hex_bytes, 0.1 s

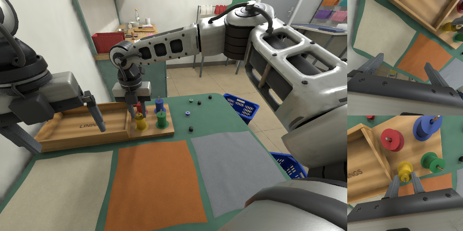R -130 322 365, 0 100 0, 100 0 6, 32. L -216 214 175, 0 100 0, 88 0 47, 110. Base. Head -28 42. Camera 409, 0 67 74, 100 0 0

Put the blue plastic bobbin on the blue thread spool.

7FF80D7A6800800800B5B800800800800800800000800800800800800
